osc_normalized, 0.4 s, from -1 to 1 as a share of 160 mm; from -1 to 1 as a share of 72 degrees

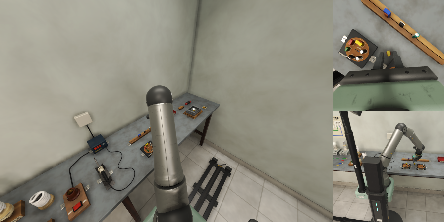R 487 -296 855, 26 22 -94, 66 -75 0, 27. Base. Camera -8 86 1522, 56 -59 -58, -73 -68 0

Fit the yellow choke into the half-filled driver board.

[0.001, 0.000, -0.138, 0.000, 0.000, 0.028, 0.51, 0.000, 0.000, 0.000]
